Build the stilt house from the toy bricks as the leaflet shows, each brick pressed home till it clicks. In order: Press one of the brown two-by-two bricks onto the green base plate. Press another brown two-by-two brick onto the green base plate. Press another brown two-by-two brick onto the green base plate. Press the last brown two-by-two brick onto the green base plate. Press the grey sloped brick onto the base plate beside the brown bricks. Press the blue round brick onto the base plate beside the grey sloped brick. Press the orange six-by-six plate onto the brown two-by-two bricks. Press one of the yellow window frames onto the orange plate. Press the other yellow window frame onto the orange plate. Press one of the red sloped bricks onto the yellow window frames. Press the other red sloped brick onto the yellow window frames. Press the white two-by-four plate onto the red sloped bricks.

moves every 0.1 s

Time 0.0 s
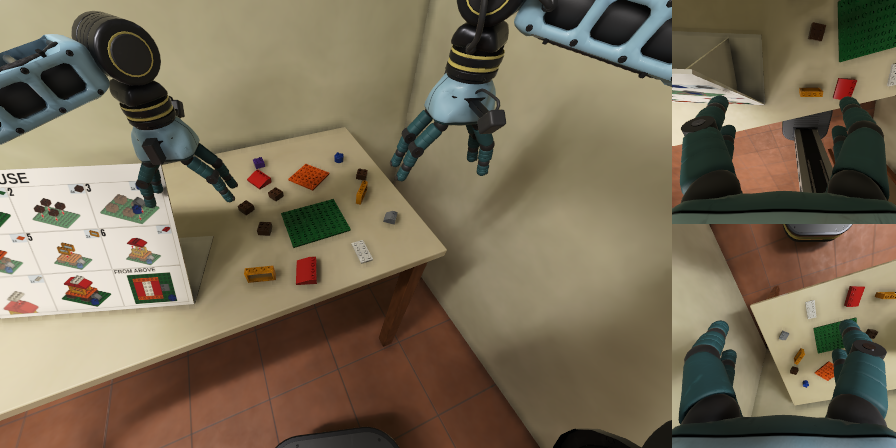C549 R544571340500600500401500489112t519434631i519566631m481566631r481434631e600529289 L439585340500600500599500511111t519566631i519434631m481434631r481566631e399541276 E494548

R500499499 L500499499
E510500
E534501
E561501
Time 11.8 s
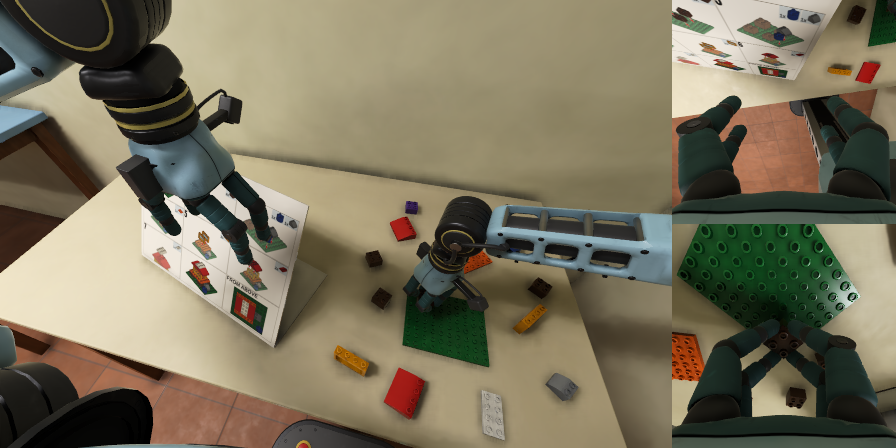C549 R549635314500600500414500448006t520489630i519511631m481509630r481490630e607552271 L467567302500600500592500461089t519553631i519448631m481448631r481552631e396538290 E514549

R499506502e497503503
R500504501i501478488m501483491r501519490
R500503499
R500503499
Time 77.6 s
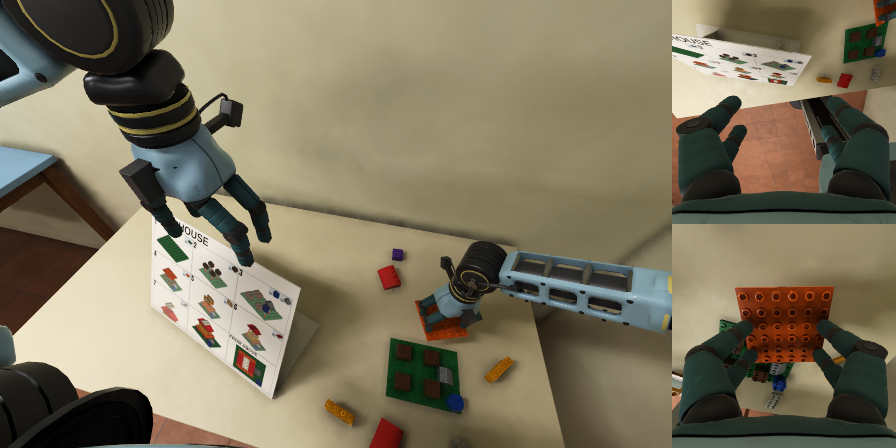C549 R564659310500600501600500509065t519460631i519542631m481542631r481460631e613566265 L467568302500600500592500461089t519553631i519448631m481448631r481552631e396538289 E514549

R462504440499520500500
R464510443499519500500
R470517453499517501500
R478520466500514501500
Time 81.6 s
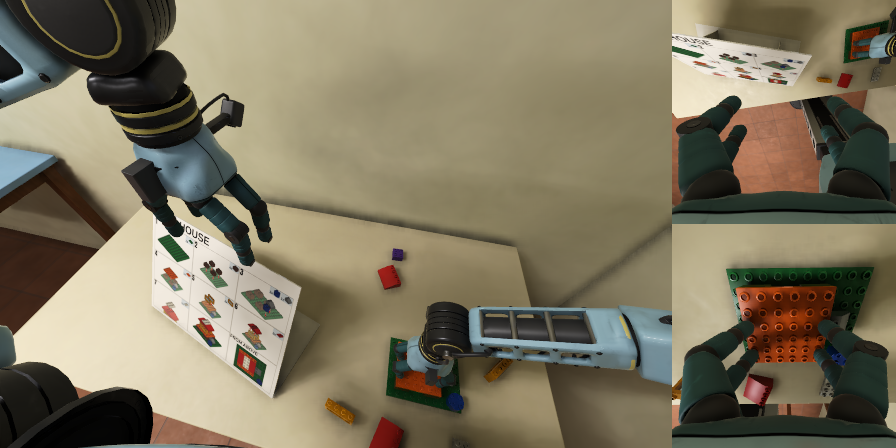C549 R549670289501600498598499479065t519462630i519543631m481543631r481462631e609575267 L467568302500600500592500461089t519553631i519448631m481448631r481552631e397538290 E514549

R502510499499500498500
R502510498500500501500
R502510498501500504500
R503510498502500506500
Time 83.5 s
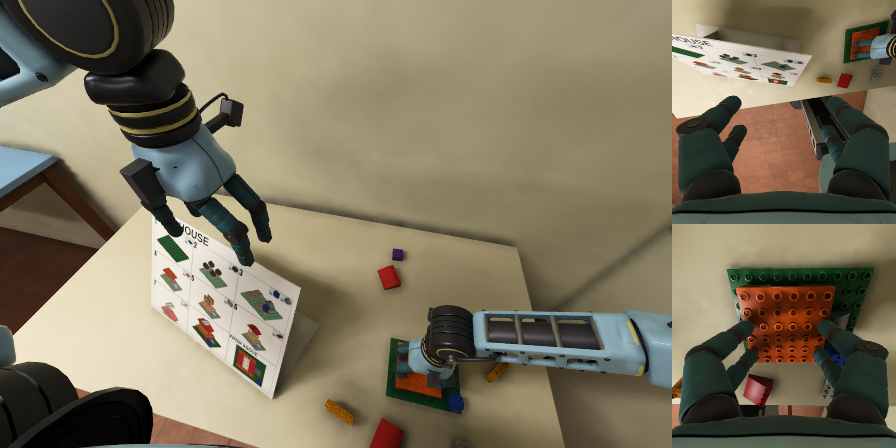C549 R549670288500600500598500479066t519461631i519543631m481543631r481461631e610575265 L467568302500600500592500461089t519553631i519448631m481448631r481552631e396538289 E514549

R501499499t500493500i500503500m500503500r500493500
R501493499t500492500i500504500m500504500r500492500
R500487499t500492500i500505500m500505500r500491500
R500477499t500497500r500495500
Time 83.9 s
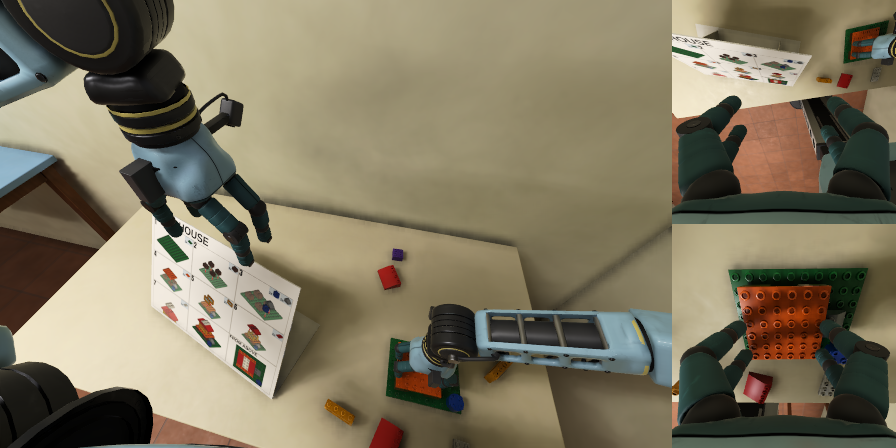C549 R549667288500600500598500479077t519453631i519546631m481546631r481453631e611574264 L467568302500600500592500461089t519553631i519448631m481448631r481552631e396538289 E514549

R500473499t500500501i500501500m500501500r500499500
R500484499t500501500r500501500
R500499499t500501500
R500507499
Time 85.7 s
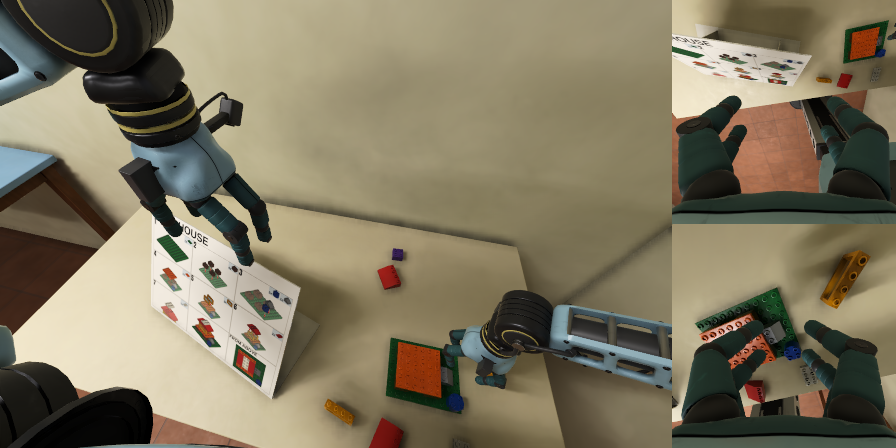C549 R574658289499600500582501442040t519471631i519528630m481528631r481472631e624566247 L467568302500600500592500461089t519553631i519448631m481448631r481552631e396538289 E514549

R555491501500525499500t500504499i500493499m500493499r500507499
R554495501500525499500t500498500i500504501m500504501r500496501
R548502501500523499500
R540508501500520499500t500495501
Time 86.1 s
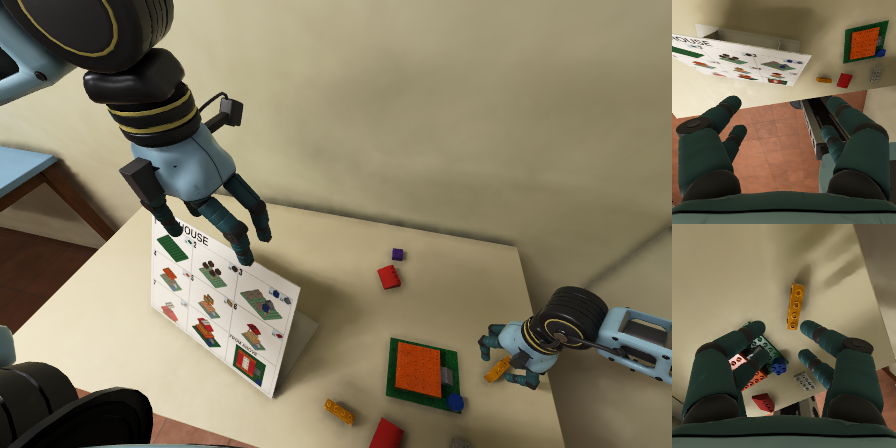C549 R591657290500600500563500423037t519473630i519526630m481526631r481474631e628564236 L467568302500600500592500461089t519553631i519448631m481448631r481552631e396538290 E514549

R526509500500514500500t500498501
hold
hold
hold
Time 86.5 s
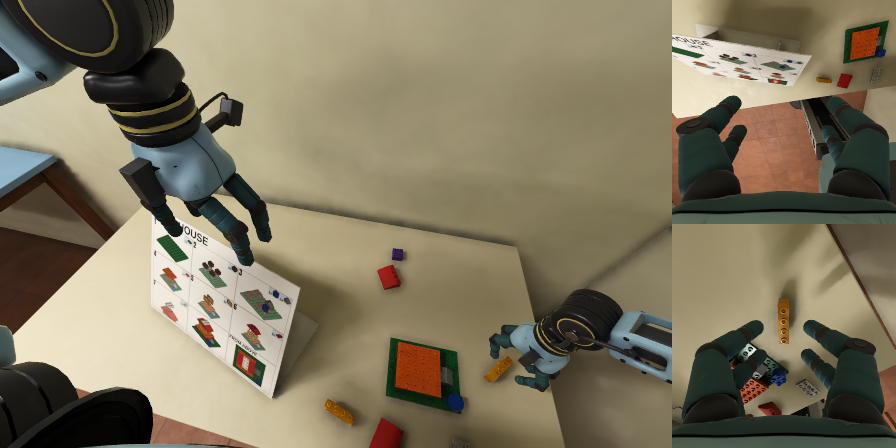C549 R596659290500600500556500417041t519471631i519528631m481528631r481471631e629564233 L467568302500600500592500461089t519553631i519448631m481448631r481552631e396538290 E514549

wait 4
R499500499
hold
hold
R498508499t500505500i500496500m500495500r500505500
R498517500e497504511
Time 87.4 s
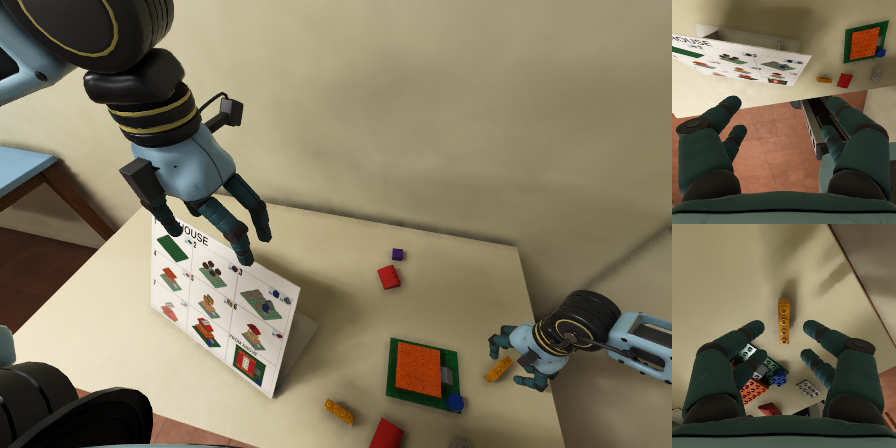C549 R595661290500600500556500417037t519474631i519527631m481526631r481473631e629564234 L467568302500600500592500461089t519553631i519448631m481448631r481552631e396538290 E514549

R498526500t500505500i500495500r500505500e495508516
R499528500t500505500i500496500m500495500r500505500e495507516
R500524499t500505500i500496500m500495500r500505500e495508513
R500518499t500505500i500496500r500505500e496508509
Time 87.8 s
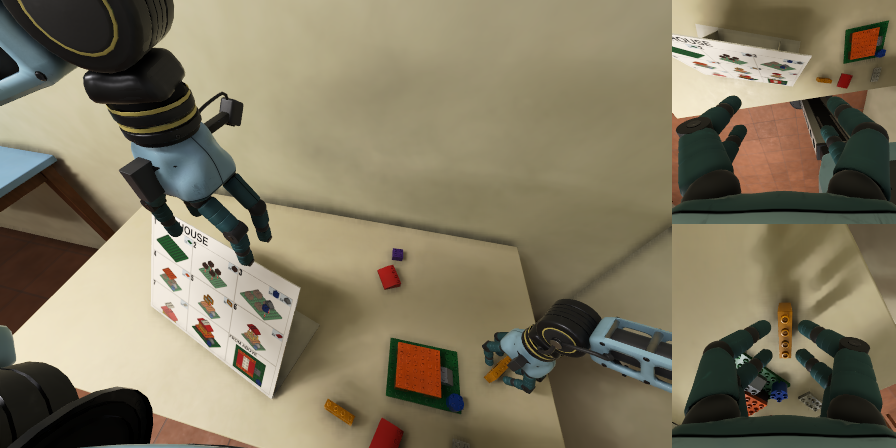C549 R595669290500600500556500417026t519480631i519522631m481521631r481479631e627567238 L467568302500600500592500461089t519553631i519448631m481448631r481552631e396538289 E514549

R500511498t500505500i500496500m500495500r500505500
Rt500505500i500496500m500495500r500505500
Rt500505500i500496500r500505500
Rt500505500i500496500m500495500r500505500
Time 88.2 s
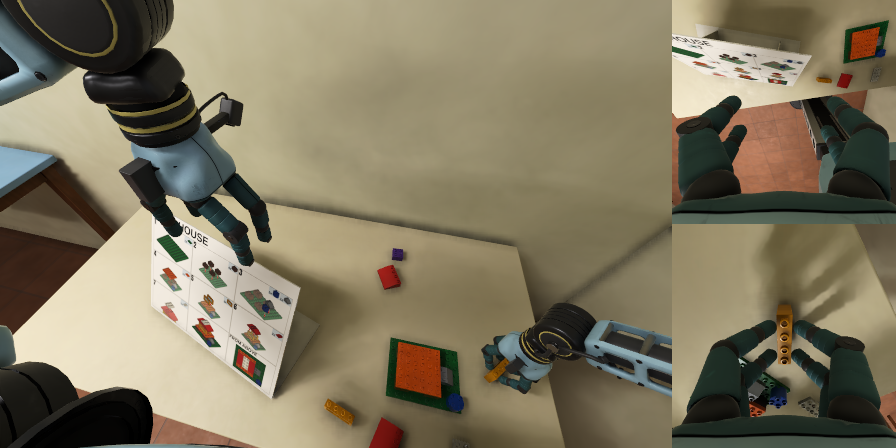C549 R595671290500600500556500417016t519486631i519517631m481516631r481485631e627568239 L467568302500600500592500461089t519553631i519448631m481448631r481552631e396538290 E514549

Rt500505500i500496500m500496500r500505500
Rt500506500i500501500m500501500r500502500
Rt500506497i500492497m500491496r500509496
Rt500511494i500481492m500481491r500518491
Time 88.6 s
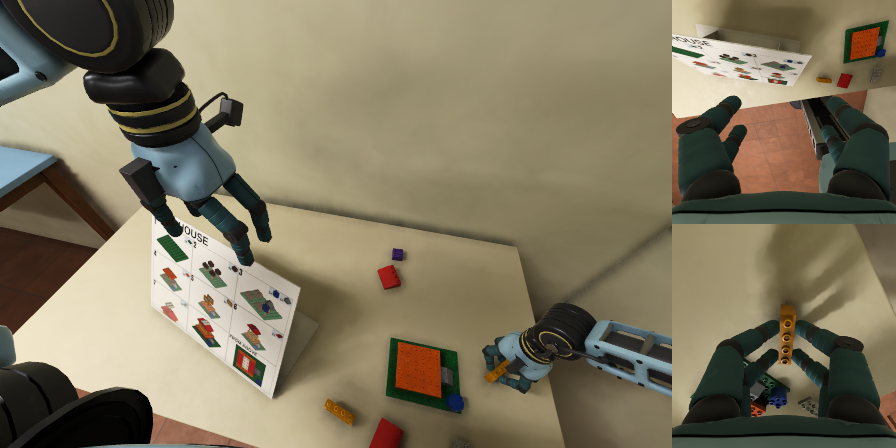C549 R595671290500600500556500417011t519489631i519517631m481515631r481487631e627568239 L467568302500600500592500461089t519553631i519448631m481448631r481552631e396538290 E514549

R499497500t500515491i500472486m500473486r500525486
R499490500i500474487r500523488
R499482500t500514493i500475488m500475487
R500474499
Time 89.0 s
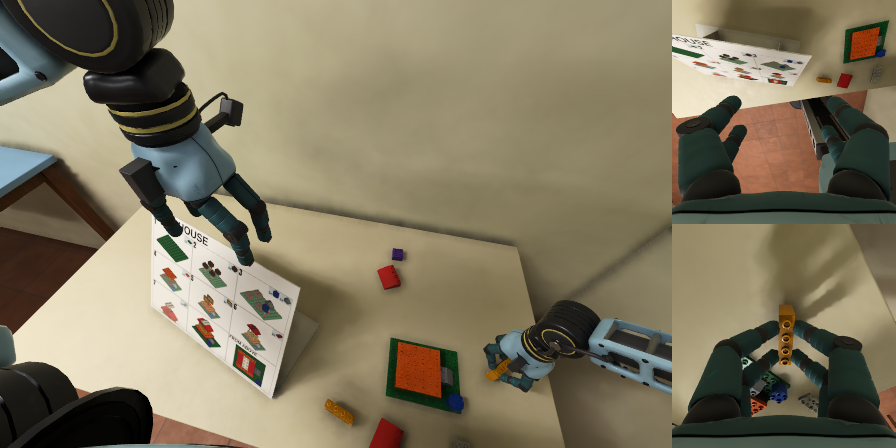C549 R595668290500600500556500417009t519490630i519515630m481514630r481488630e627567238 L467568302500600500592500461089t519553631i519448631m481448631r481552631e396538289 E514549

R500479499
R500495499
R500506499
R500509499
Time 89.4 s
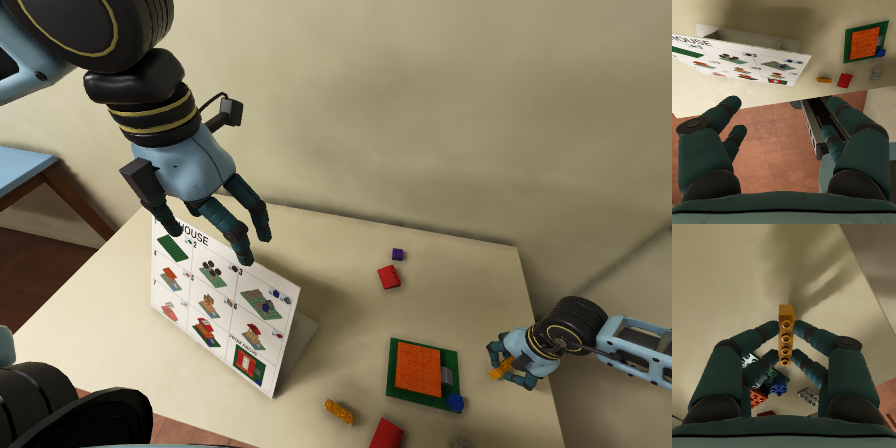C549 R595666290500600500556500417009t519490630i519515630m481514630r481488630e628566237 L467568302500600500592500461089t519553631i519448631m481448631r481552631e396538290 E514549

hold
hold
R499500499
hold
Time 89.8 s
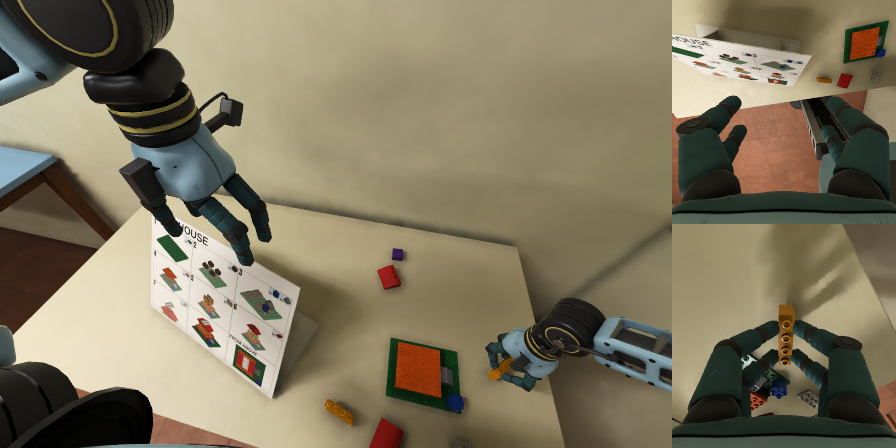C549 R595667290500600500556500417009t519490630i519515630m481514630r481488630e628566237 L467568302500600500592500461089t519553631i519448631m481448631r481552631e396538290 E514549

hold
B499502494
B498505484
B496509471
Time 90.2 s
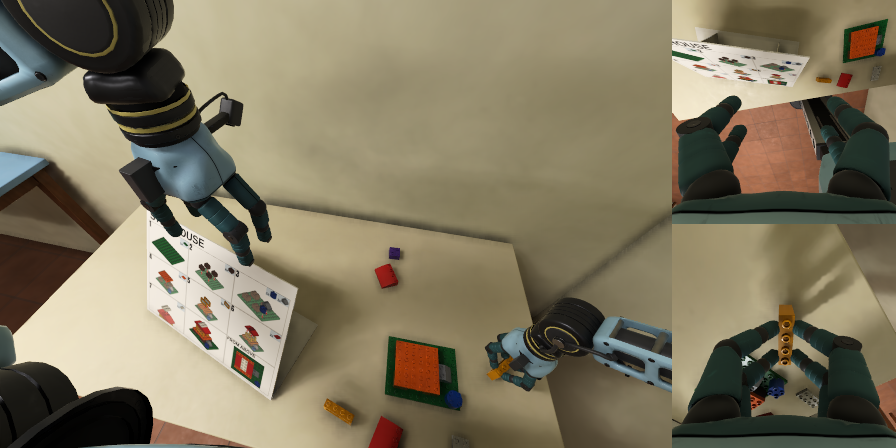C549 R595667290500600500556500417009t519490630i519515630m481514630r481488630e627566238 L467568302500600500592500461089t519553631i519448631m481448631r481552631e395538288 E514549

B495513460
B494516450
B493519442
B493522434
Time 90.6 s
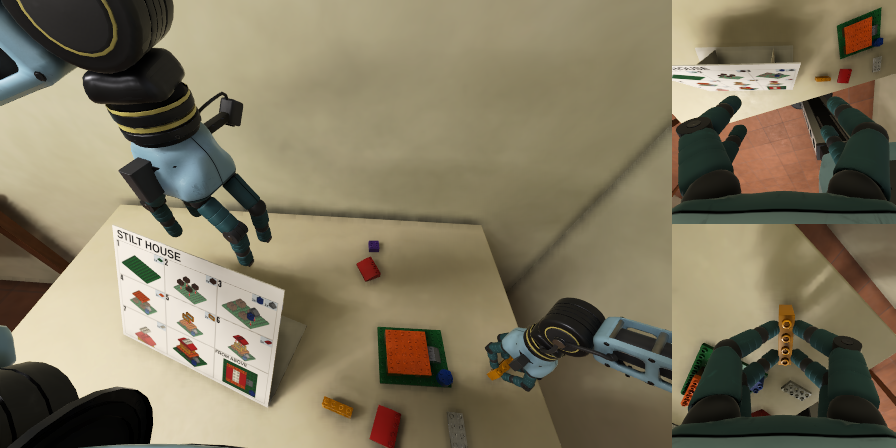C549 R595667290500600500556500417009t519490630i519515630m481514630r481488630e628566240 L467568302500600500592500461089t519553631i519448631m481448631r481552631e395538287 E514549

B492524427
B492525423
B491526420
B491526420
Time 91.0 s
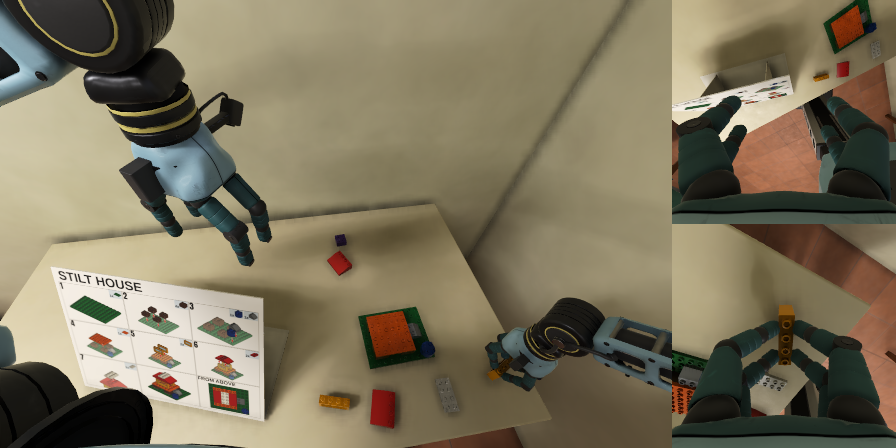C549 R595667290500600500556500417009t519490630i519515630m481514630r481488630e628566241 L467568302500600500592500461089t519553631i519448631m481448631r481552631e395538287 E514549

B492525421
B492524424
B492523428
B493521435
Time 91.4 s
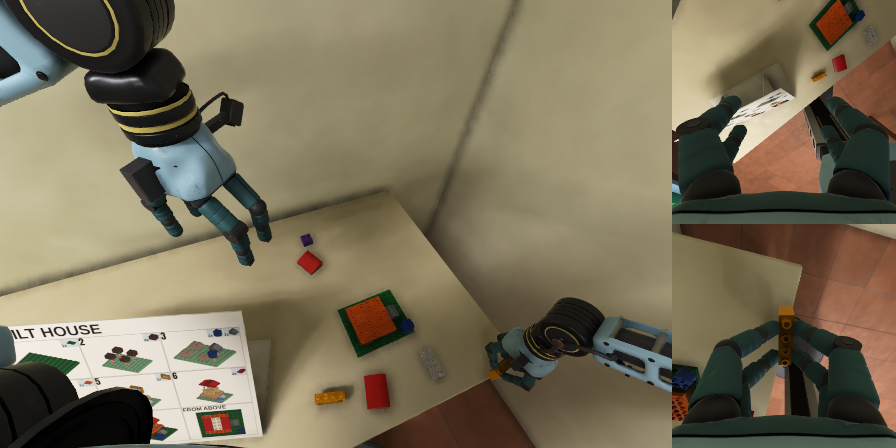C549 R595667290500600500556500417009t519490630i519515630m481514630r481488630e628566240 L467568302500600500592500461089t519553631i519448631m481448631r481552631e396538287 E514549

B494519443
B494516453
B495512463
B497508474
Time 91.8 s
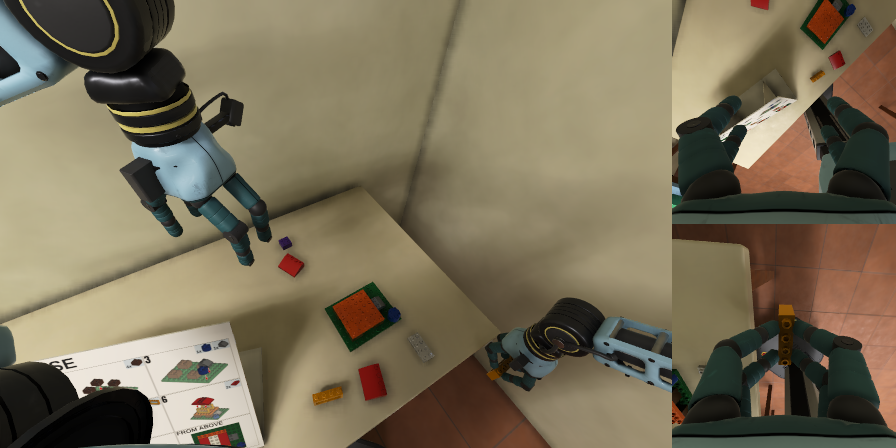C549 R595666290500600500556500417009t519490630i519515630m481514630r481488630e628566239 L467568302500600500592500461089t519553631i519448631m481448631r481552631e396538289 E514549

B499504486
hold
Rt500513494i500475487r500522489
hold
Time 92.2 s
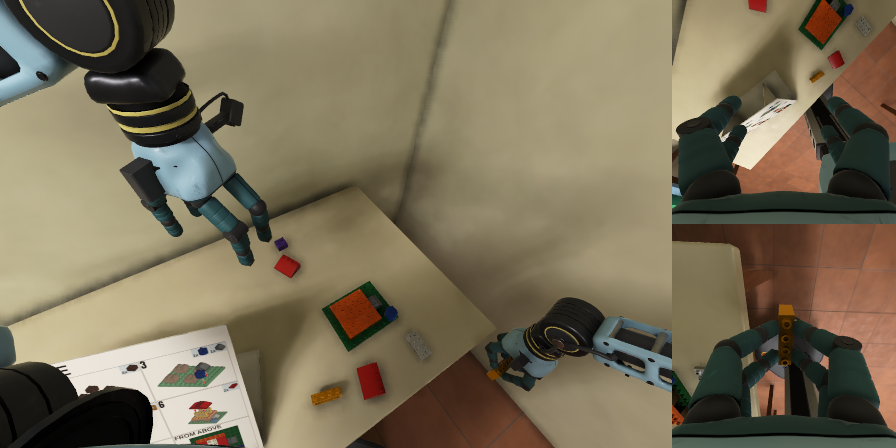C549 R595667290500600500556500417009t519489630i519515630m481514630r481488630e627566237 L467568302500600500592500461089t519553631i519448631m481448631r481552631e396538289 E514549

hold
hold
hold
hold
R488498504
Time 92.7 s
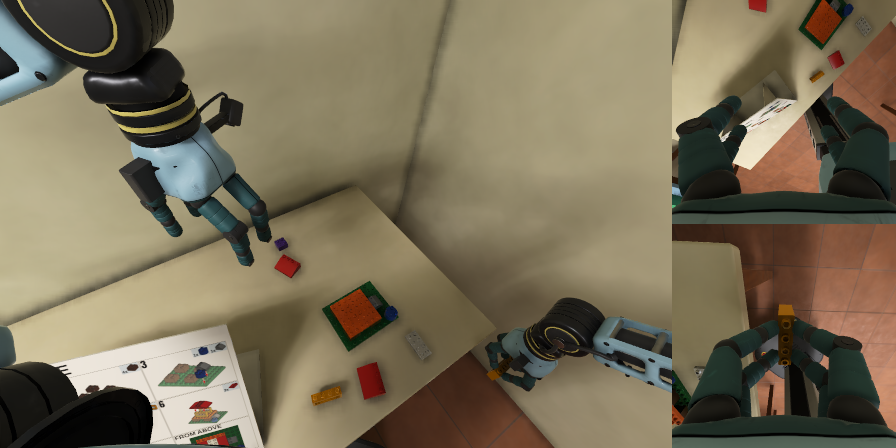C549 R595667290500600500556500417009t519489630i519515630m481514630r481488630e628566237 L467568302500600500592500461089t519553631i519448631m481448631r481552631e396538290 E514549

R475496510
R457493518
R445491524500499500500
R437489527
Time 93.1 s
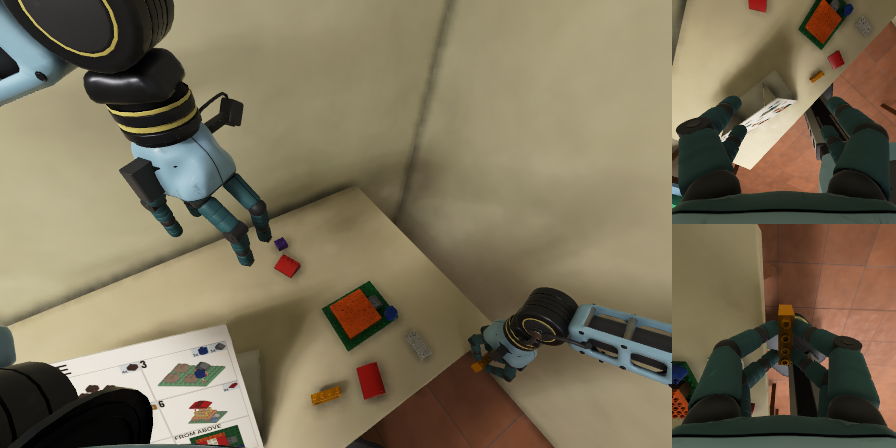C549 R585665295500600500556500417009t519489630i519515630m481514630r481488630e624568245 L467568302500600500592500461089t519553631i519448631m481448631r481552631e396538290 E514549

R433489528e472505551
R432489528500499500500
R432489528
R432489528
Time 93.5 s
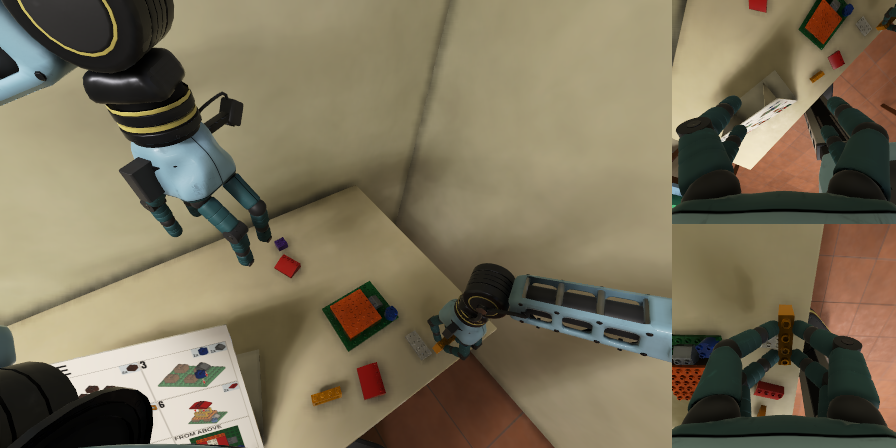C549 R564662304500600499557499418009t519489630i519515630m481514630r481488630e615570261 L467568302500600500592500461089t519553631i519448631m481448631r481552631e396538289 E514549

R432489528501499501500
R432489528501499501500
R432489528
R432490528501499500500
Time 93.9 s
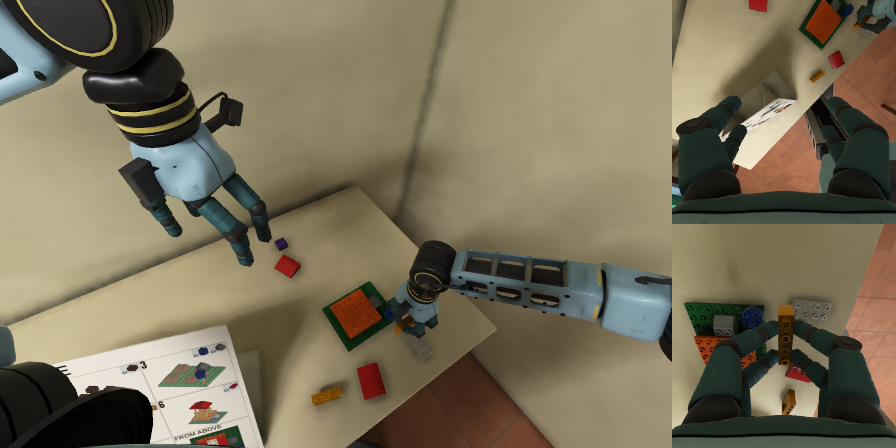C549 R542659313500600500558499418009t519489630i519515630m481514630r481488630e600573274 L467568302500600500592500461089t519553631i519448631m481448631r481552631e396538289 E514549

R432491528
R433494528
R435497527501499501500
R445504523
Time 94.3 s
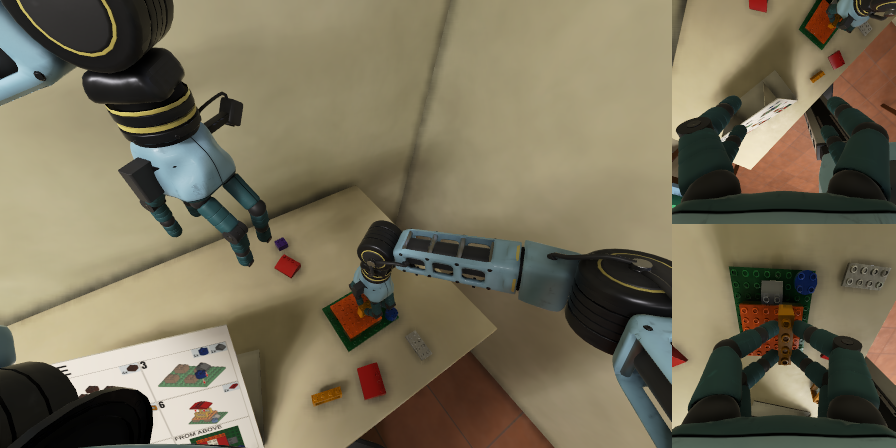C549 R521657323501600499558499419009t519489630i519515630m481514630r481488630e580575283 L467568302500600500592500461089t519553631i519448631m481448631r481552631e397538289 E514549

R457510517501499501500
R475510510
hold
hold
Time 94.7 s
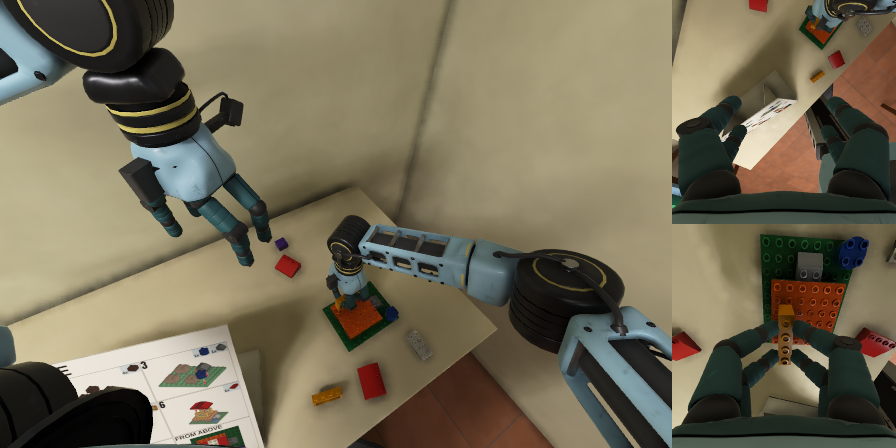C549 R510659327500600500559500419009t519489630i519515630m481514630r481488630e568578284 L468568302500600500592500461089t519553631i519448631m481448631r481552631e397538289 E514549

hold
hold
hold
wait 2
R502500499
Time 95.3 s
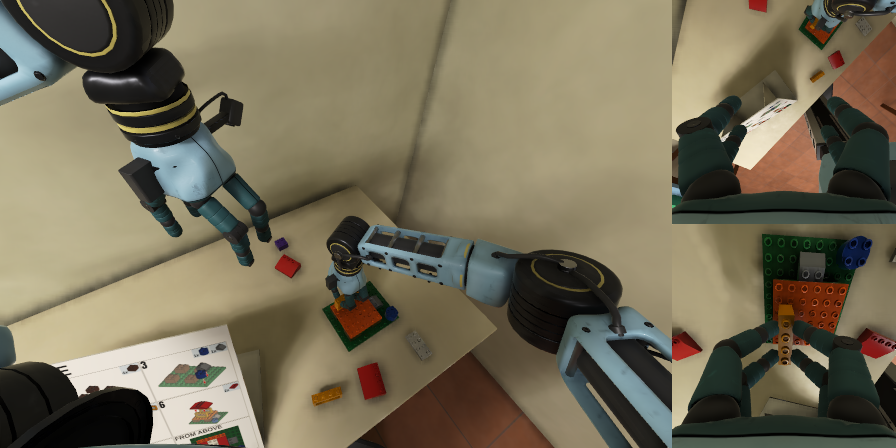C549 R509659327500600500559500419009t519489630i519515630m481514630r481488630e568578284 L467568302500600500592500461089t519553631i519448631m481448631r481552631e397538289 E514549

hold
R502500499
hold
hold
R506500499500502500500
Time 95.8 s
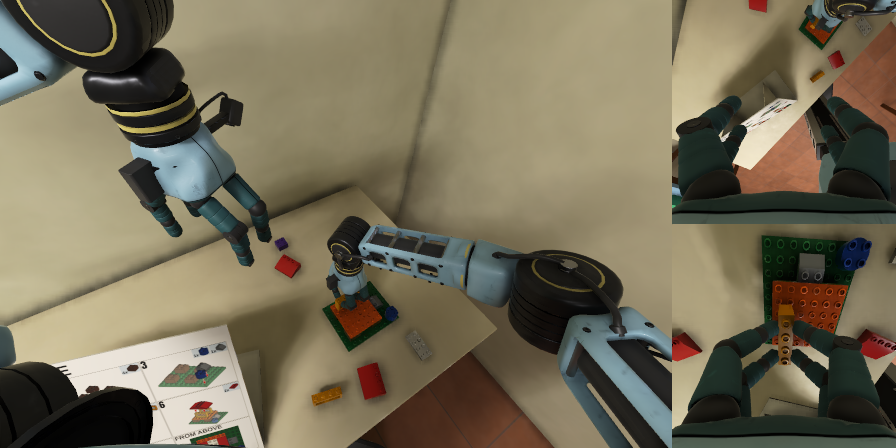C549 R510660327500600500559500419009t519489630i519515630m481514630r481488630e568578284 L467568302500600500592500461089t519553631i519448631m481448631r481552631e397538289 E514549

R510500499500503500500
R510500499500503500500
hold
hold
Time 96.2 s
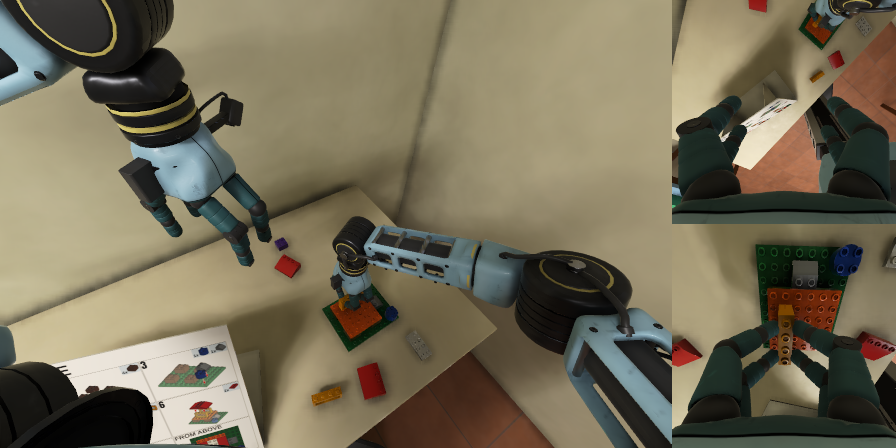C549 R512660327500600500557500418009t519489630i519515630m481514630r481488630e570578284 L467568302500600500592500461089t519553631i519448631m481448631r481552631e397538289 E514549

hold
hold
R501502499499500500500t500512495m500475487
R501505499498500500500
R500506499
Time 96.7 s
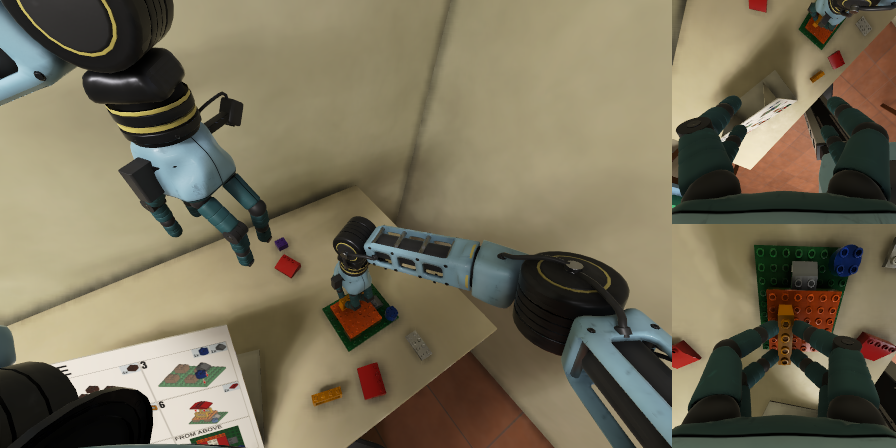C549 R512661327500600499557499418010t519489630i519515630m481513630r481488630e569579284 L467568302500600500592500461089t519553631i519448631m481448631r481552631e397538289 E514549

R500506499
R500505499
R500504499
R501503499
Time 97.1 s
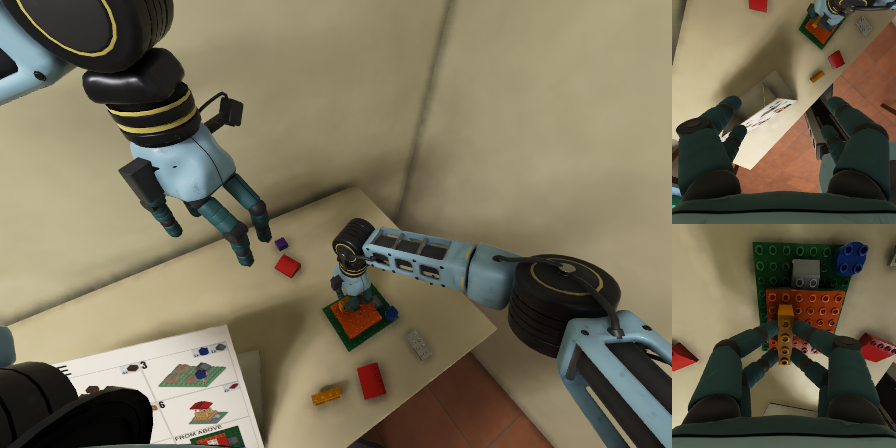C549 R512662328500600498557498418009t519489630i519515630m481513630r481488630e568580284 L467568302500600500592500461089t519553631i519448631m481448631r481552631e397538289 E514549

hold
hold
R501501499
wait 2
R501504499t500520490i500467479m500466478r500532480
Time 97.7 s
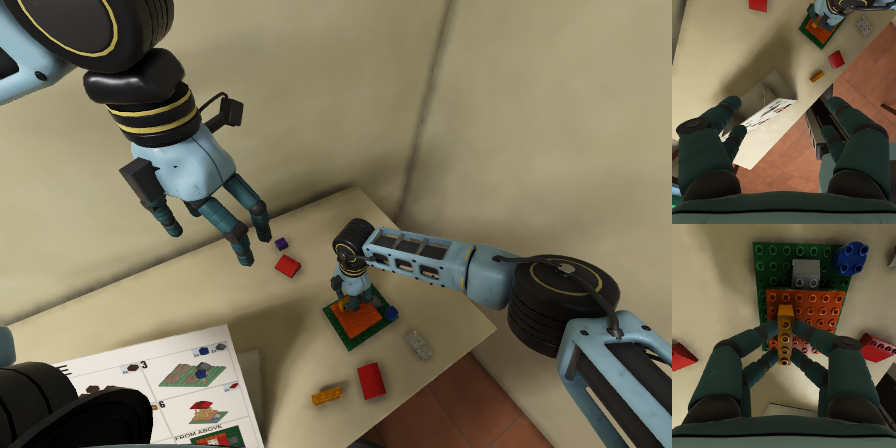C549 R512663328500600498557499418009t519489630i519514630m481513630r481488630e568580284 L467568302500600500592500461089t519553631i519448631m481448631r481552631e397538289 E514549

R501506499501500500500t500522488i500464476m500464475r500535477
R501508499m500464475
R502509498r500535476
R502509499
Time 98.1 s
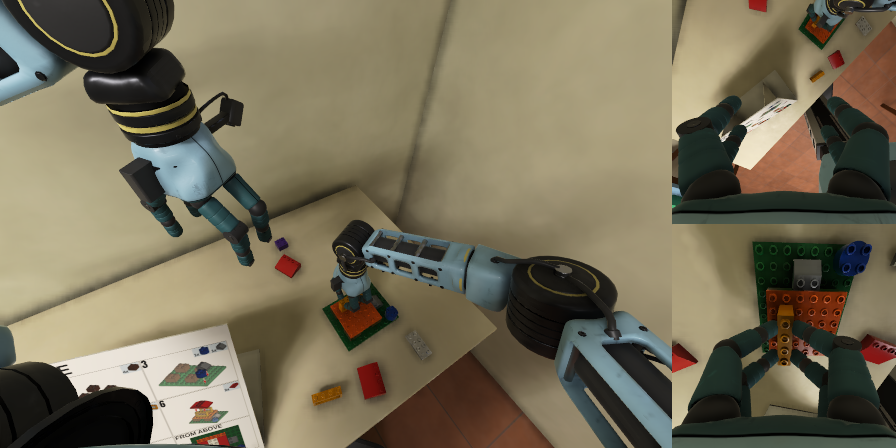C549 R512664328500600499557499418009t519489630i519514629m481513630r481488630e568580284 L467568302500600500592500461089t519553631i519448631m481448631r481552631e397538290 E514549

Rt500522488
R501508499t500524486i500465478m500465477
hold
R501506499
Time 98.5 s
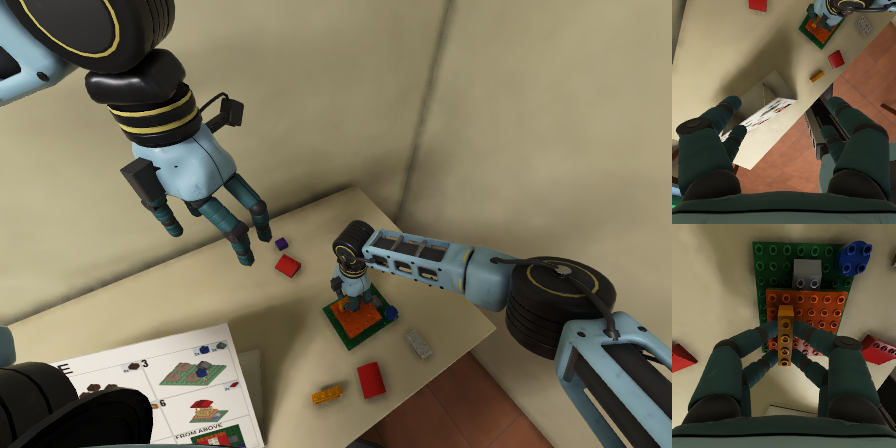C549 R512664329500600499557499418008t519489630i519514630m481513630r481488630e567581284 L467568302500600500592500461089t519553631i519448631m481448631r481552631e397538290 E514549

R501504499
R501503499
hold
hold
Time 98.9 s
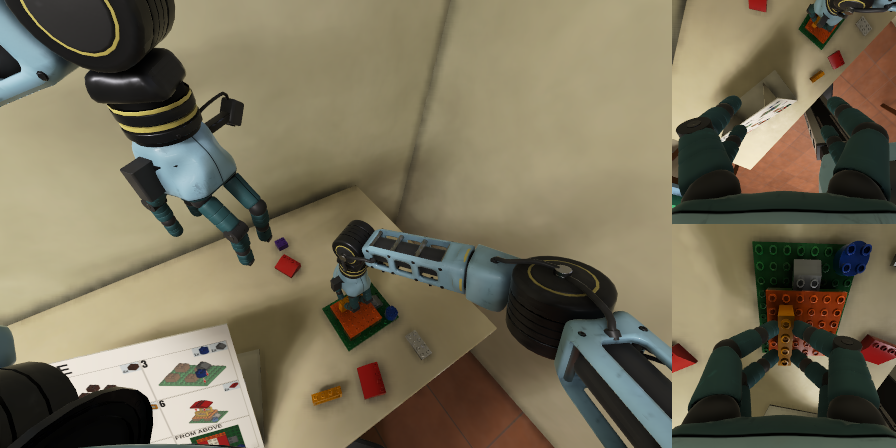C549 R512664328500600499557499418008t519490630i519514630m481513630r481488630e568580284 L467568302500600500592500461089t519553631i519448631m481448631r481552631e397538290 E514549

hold
R501502499t500513494i500481491m500480490r500519490
R501500499t500501500i500501500m500501500r500501500
Rt500498500i500502500m500502500r500498500
R501498499t500496500i500504500m500504500r500496500
R502491498t500488500i500510500m500510500r500489500
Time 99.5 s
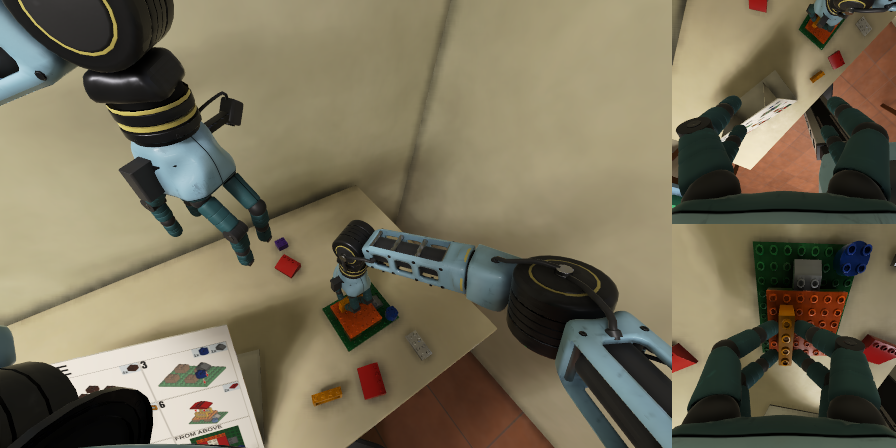C549 R512663328500600499557499418014t519487630i519518630m481516630r481486630e568580283 L467568302500600500592500461089t519553631i519448631m481448631r481552631e397538289 E514549

R501482497t500482500i500516500m500515500r500484500
R499472489500502500500t500487501i500510501m500511501r500487501
R495468478500505500500i500504501m500506501r500493501
R490472462500508500500
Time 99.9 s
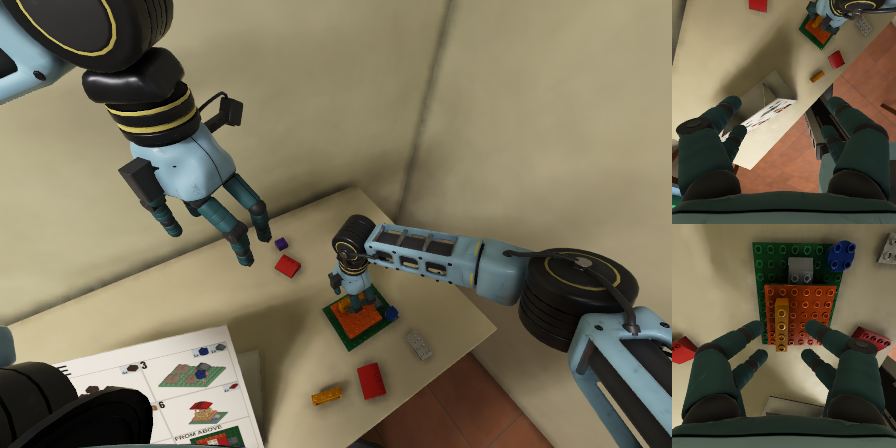C549 R512656325500600499555499416042t519471631i519530631m481529631r481472631e572577284 L467568302500600500592500461089t519553631i519448631m481448631r481552631e397538289 E514549

R486481447500510500500e515488501
R484491438500511500500
R483497433500511500500
R483502431499511500500
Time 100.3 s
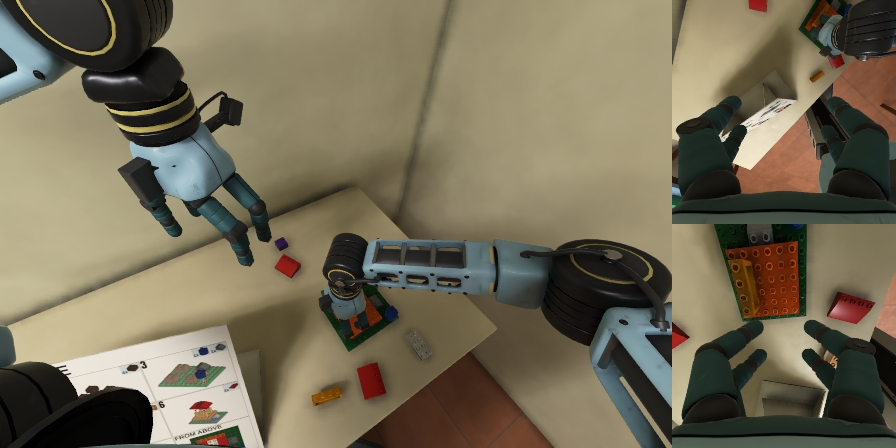C549 R507652308500600500545500411041t519471631i519529631m481529631r481471631e576574284 L467568302500600500592500461089t519553631i519448631m481448631r481552631e397538289 E514549

R482504431499511500500
R483509432499511500500
R483512435500511500500
R486517446500509500500
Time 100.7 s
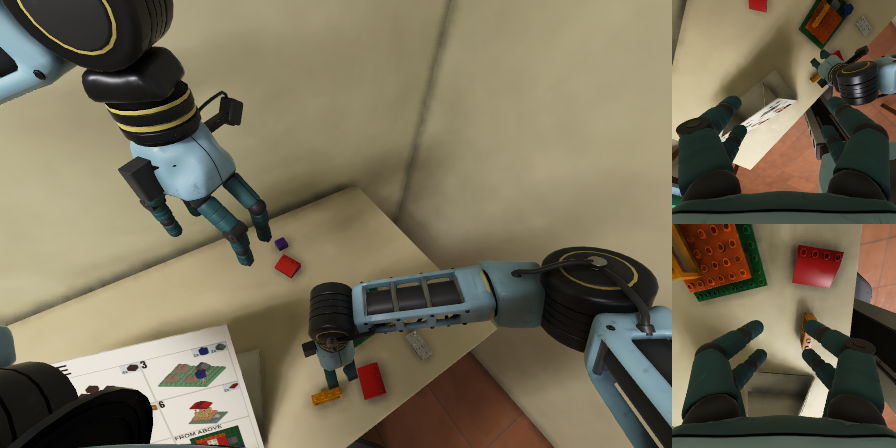C549 R501654287500600500534500406041t519471631i519529631m481529631r481471631e574577284 L467568302500600500592500461089t519553631i519448631m481448631r481552631e397538289 E514549

R490519460500508500500
R494516476
hold
R500503495
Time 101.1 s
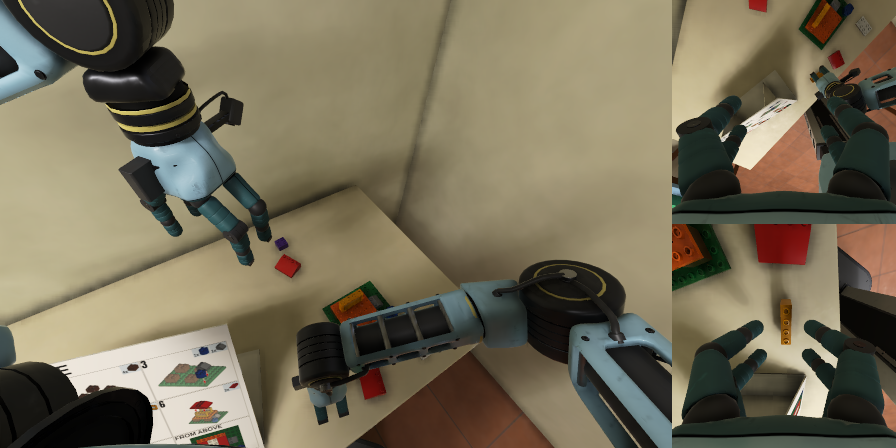C549 R499659277500600500528500404041t519471631i519529631m481529631r481471631e571582283 L468568302500600500592500461089t519553631i519448631m481448631r481552631e397538290 E514549

hold
hold
hold
R500509499t500505500i500495500m500495500r500506500
R500517498
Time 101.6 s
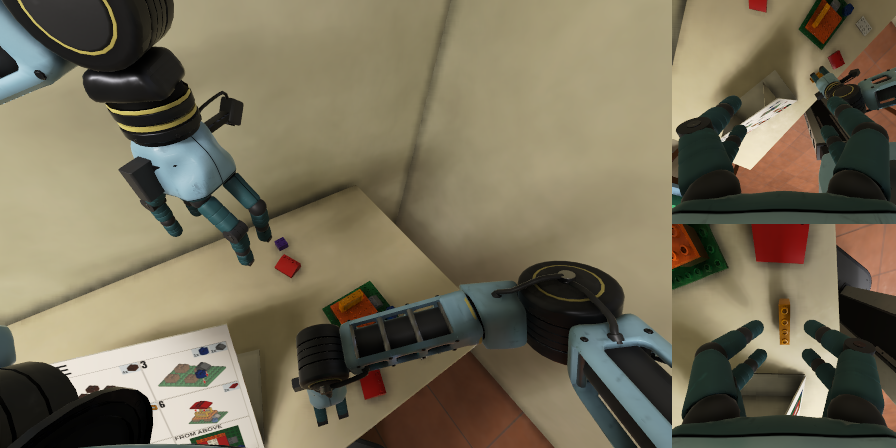C549 R499660277500600500527500404040t519472631i519528631m481529631r481472631e571582283 L467568302500600500592500461089t519553631i519448631m481448631r481552631e397538289 E514549

R500525498t500505500i500495500m500494500
R501527498t500505500i500495500m500494500r500506500
R501524498t500505500i500495500m500494500r500506500
R501518499t500505500i500495500m500494500r500506500
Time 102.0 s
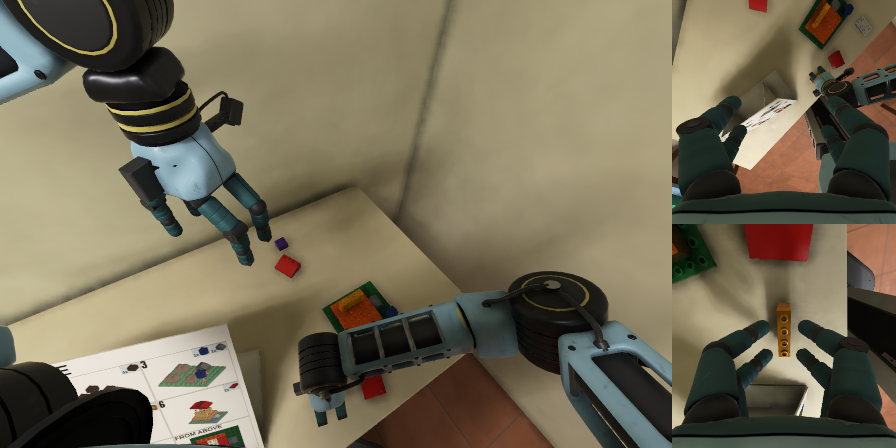C549 R498668276500600500527500404027t519479631i519522631m481521631r481480631e570586281 L467568302500600500592500461089t519553631i519448631m481448631r481552631e397538289 E514549

R501511499t500505500i500495500m500494500r500506500
Rt500505500i500495500m500494500r500506500
Rt500505500i500495500m500494500r500506500
Rt500505500i500495500m500494500r500506500
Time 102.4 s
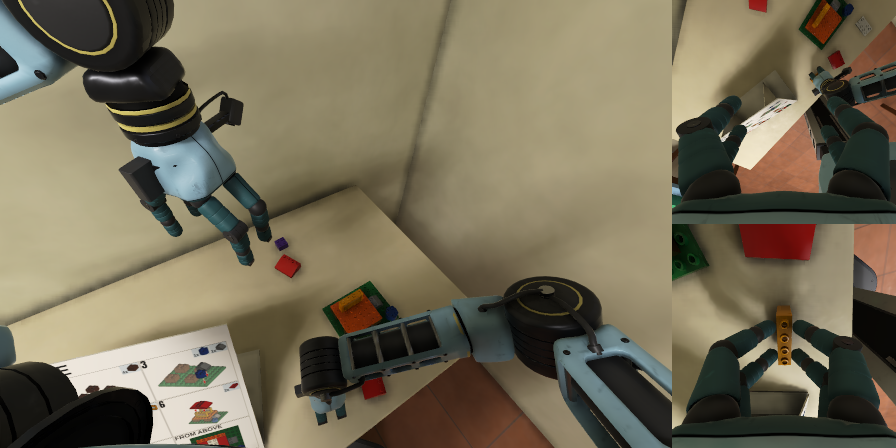C549 R498671276500600500528500404015t519485631i519516631m481515632r481486632e569587280 L467568302500600500592500461089t519553631i519448631m481448631r481552631e397538289 E514549

Rt500505500i500495500m500499500r500501500
Rt500503499i500495499m500494498r500506498
Rt500509496i500486494m500484493r500516493
Rt500515492i500477488m500475487r500525487
R501495500t500516492i500474486m500473485r500527485
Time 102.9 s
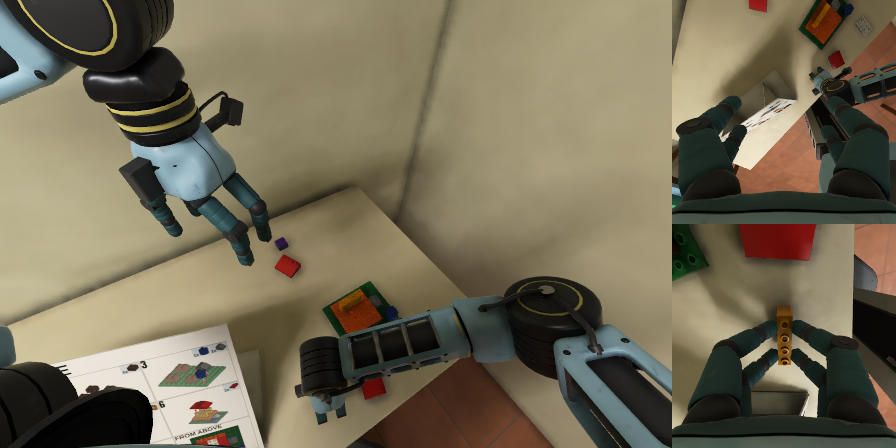C549 R498671276500600500527500404010t519488631i519514631m481514631r481487631e569587280 L467568302500600500592500461089t519553631i519448631m481448631r481552631e397538289 E514549

R502487501500499500500i500475487
R506477509500497500500m500474486
R511469521500494500500
R518466534500492500500
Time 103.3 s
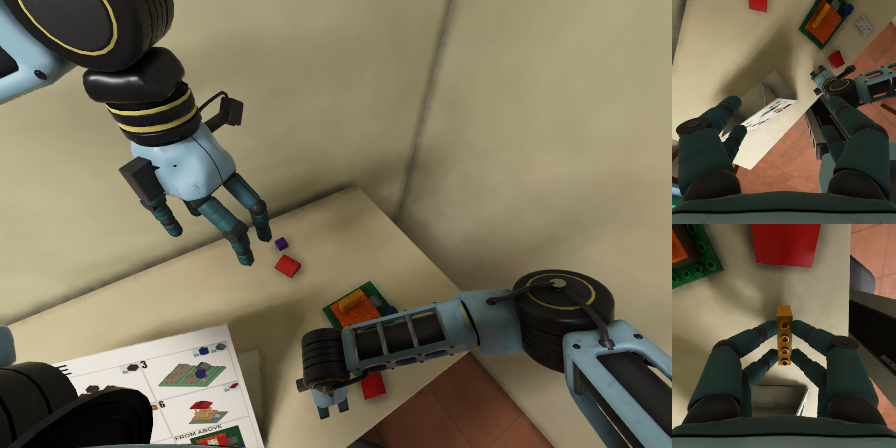C549 R500665279500600500530500405009t519488630i519514631m481513631r481488631e572584282 L468568302500600500592500461089t519553631i519448631m481448631r481552631e397538290 E514549

R524466545500490500500
R528468553500489500500
R530471557500489500500
R531474558500489500500
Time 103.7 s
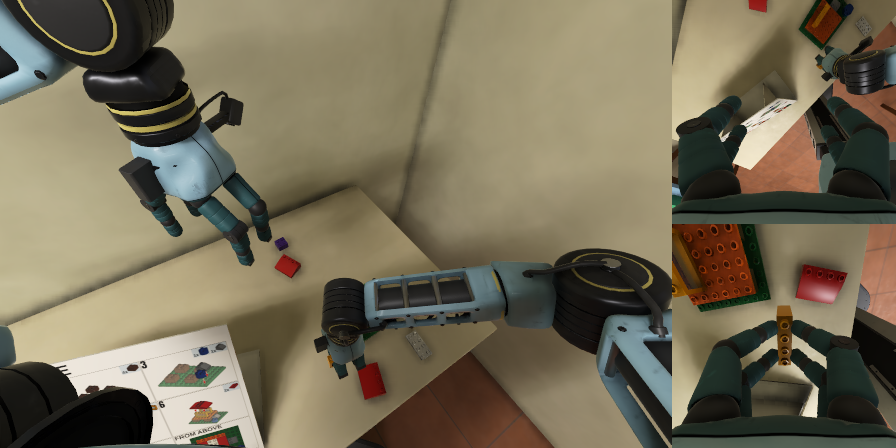C549 R508655295500600500541500409009t519488630i519514631m481513631r481488631e579575283 L467568302500600500592500461089t519553631i519448631m481448631r481552631e397538289 E514549

R532477559500489500500
R529484554500490500500
R524494545501491500500
R518502531501493500500
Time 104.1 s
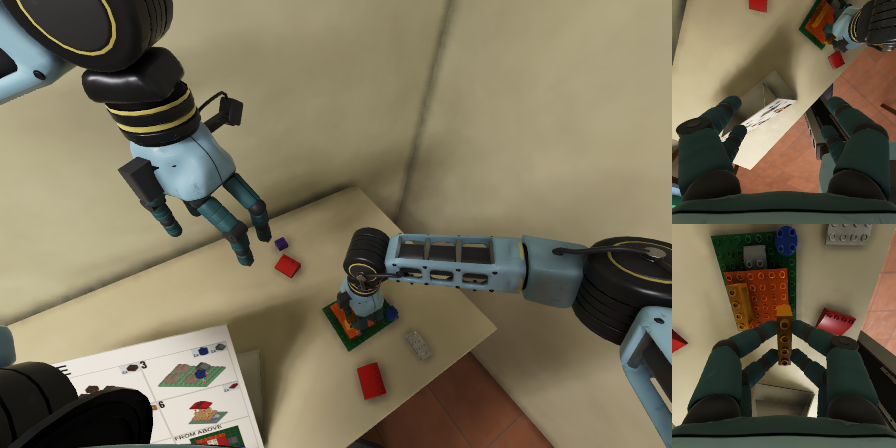C549 R517649313500600499551499414009t519488630i519514631m481513631r481488631e583571283 L467568302500600500592500461089t519553631i519448631m481448631r481552631e396538289 E514549

R511504517
R505502507
hold
hold
